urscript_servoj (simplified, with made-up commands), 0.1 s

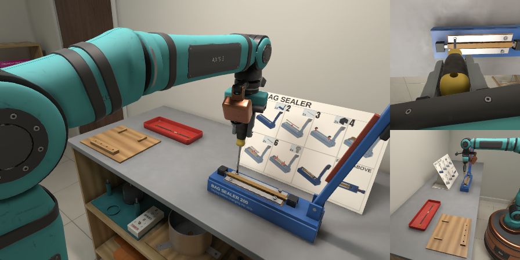R joints 19 -2 94 0 88 166, 609 -186 219, 0 0 -100, -9 -100 0, 33. Base. Camera -42 -281 518, 85 32 -42, 36 -93 2
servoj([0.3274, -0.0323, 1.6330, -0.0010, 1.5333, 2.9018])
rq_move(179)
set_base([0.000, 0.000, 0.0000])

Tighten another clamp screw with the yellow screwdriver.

servoj([0.3289, -0.0311, 1.6230, 0.0006, 1.5430, 2.6213])
rq_move(202)
set_base([0.000, 0.000, -0.0001])
